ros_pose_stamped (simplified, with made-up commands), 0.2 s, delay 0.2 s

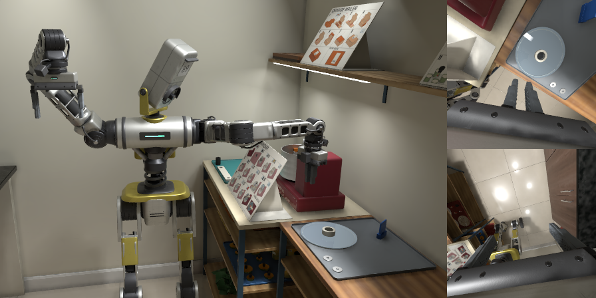R 403 -279 517, 0 0 -100, 0 -100 0, 110. L 284 576 225, 0 0 -100, 92 38 0, 16. Base. Camera 1634 -21 749, -94 18 -27, 18 98 2
right_pose: {position: {x: 0.4026, y: -0.2792, z: 0.5167}, orientation: {x: 1.000, y: 0.000, z: 0.000, w: 0.000}}
right_gripper: {position: 0.1100}
left_pose: {position: {x: 0.2841, y: 0.5762, z: 0.2246}, orientation: {x: -0.555, y: -0.832, z: 0.000, w: 0.002}}
left_gripper: {position: 0.0158}
base: {forward: 0.0000, left: 0.0000, turn_left: 0.000}

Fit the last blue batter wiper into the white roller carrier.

right_pose: {position: {x: 0.4019, y: -0.2795, z: 0.5170}, orientation: {x: 1.000, y: 0.000, z: 0.000, w: 0.000}}
left_pose: {position: {x: 0.2831, y: 0.5762, z: 0.2256}, orientation: {x: -0.555, y: -0.832, z: -0.001, w: 0.002}}
base: {forward: 0.0400, left: -0.0017, turn_left: -0.040}
